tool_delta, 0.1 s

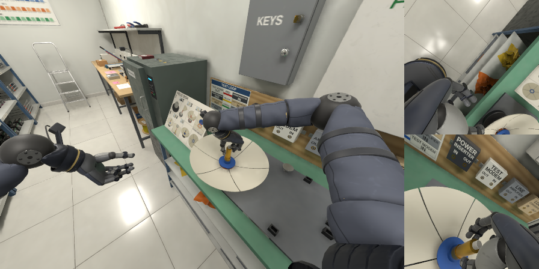R 123 435 448, 0 100 0, 88 0 47, 34, tips 15 22 124, 24 71 125, 6 71 126, -10 40 64, -22 40 57. L -250 357 312, 81 31 51, 34 -94 4, 41, tips 15 -19 125, 23 -75 126, 7 -75 125, -10 -40 66, -21 -39 60. Base. Camera 1469, 0 61 79, 100 0 0

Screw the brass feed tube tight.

R500500500500500500501t500499500i500500500m500500500r500500502l500500502 L500500500500500500499t500500500r500500500l501500499
